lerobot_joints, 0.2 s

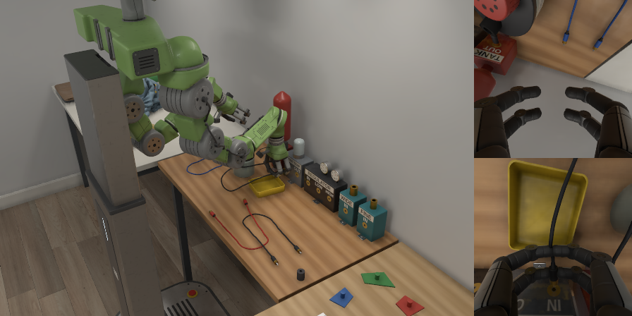R joints -26 16 23 56 37 -115 -28, 526 19 38, 3 0 -100, -3 100 0, 0, tips 19 -5 127, 18 5 128, -18 12 129, -18 -11 128. L joints 9 -24 34 112 150 98 70, 511 270 193, 64 11 -76, -29 95 -11, 33, tips 18 24 131, 18 -25 130, -18 -25 131, -18 25 131. Torso joints 742. Base. Camera -379 -1300 1061, 42 76 -51, 86 -50 -5
{"right_j1.pos": -26.3, "right_j2.pos": 16.3, "right_j3.pos": 22.9, "right_j4.pos": 55.9, "right_j5.pos": 37.2, "right_j6.pos": -114.9, "right_j7.pos": -27.6, "right_grip.pos": 0, "right_thumb_x.pos": 18.8, "right_thumb_y.pos": -4.9, "right_thumb_z.pos": 127.4, "right_index_x.pos": 18.4, "right_index_y.pos": 5.1, "right_index_z.pos": 128.4, "right_middle_x.pos": -18.4, "right_middle_y.pos": 11.6, "right_middle_z.pos": 128.5, "right_ring_x.pos": -18.4, "right_ring_y.pos": -10.9, "right_ring_z.pos": 128.2, "left_j1.pos": 9.1, "left_j2.pos": -24.2, "left_j3.pos": 33.6, "left_j4.pos": 112.5, "left_j5.pos": 149.7, "left_j6.pos": 97.7, "left_j7.pos": 70.2, "left_grip.pos": 26, "left_thumb_x.pos": 18.3, "left_thumb_y.pos": 24.2, "left_thumb_z.pos": 130.8, "left_index_x.pos": 18.4, "left_index_y.pos": -24.8, "left_index_z.pos": 130.4, "left_middle_x.pos": -18.4, "left_middle_y.pos": -24.7, "left_middle_z.pos": 130.7, "left_ring_x.pos": -18.4, "left_ring_y.pos": 24.7, "left_ring_z.pos": 130.5, "t1.pos": 741.7, "forward.pos": 0.0, "left.pos": 0.0, "turn_left.pos": 0.0}

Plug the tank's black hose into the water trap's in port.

{"right_j1.pos": -25.7, "right_j2.pos": 17.9, "right_j3.pos": 22.0, "right_j4.pos": 54.7, "right_j5.pos": 36.9, "right_j6.pos": -113.7, "right_j7.pos": -29.0, "right_grip.pos": 0, "right_thumb_x.pos": 18.6, "right_thumb_y.pos": 12.9, "right_thumb_z.pos": 114.0, "right_index_x.pos": 18.4, "right_index_y.pos": -24.1, "right_index_z.pos": 103.0, "right_middle_x.pos": -18.4, "right_middle_y.pos": -18.8, "right_middle_z.pos": 104.4, "right_ring_x.pos": -18.4, "right_ring_y.pos": 19.2, "right_ring_z.pos": 104.2, "left_j1.pos": 9.2, "left_j2.pos": -24.2, "left_j3.pos": 33.6, "left_j4.pos": 112.5, "left_j5.pos": 149.7, "left_j6.pos": 97.7, "left_j7.pos": 70.2, "left_grip.pos": 26, "left_thumb_x.pos": 18.3, "left_thumb_y.pos": 24.1, "left_thumb_z.pos": 130.8, "left_index_x.pos": 18.4, "left_index_y.pos": -25.3, "left_index_z.pos": 130.6, "left_middle_x.pos": -18.4, "left_middle_y.pos": -25.2, "left_middle_z.pos": 130.7, "left_ring_x.pos": -18.4, "left_ring_y.pos": 25.1, "left_ring_z.pos": 130.6, "t1.pos": 741.7, "forward.pos": -0.2, "left.pos": 0.0, "turn_left.pos": 0.0}
